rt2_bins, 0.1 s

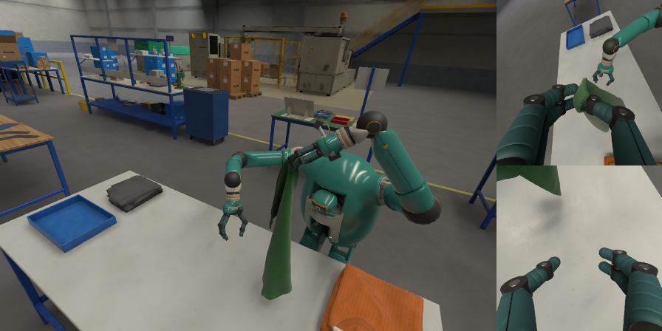R 556 -182 191, 27 35 -90, 94 -29 17, 58, tips 0 -37 146, 12 37 147, -12 37 147. L 513 34 596, 39 -67 -63, -90 -14 -41, 0, tips 0 5 142, 12 -9 145, -12 -8 145. Base. Camera 1074 386 909, -64 -62 -45, -71 70 5

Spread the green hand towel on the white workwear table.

0 127 127 131 132 126 124 149 128 125 129 128 130 129 128 130 129 131 128 129 129 119 128 255 128 128 128 128 128 128 128 128 128 128 128 128
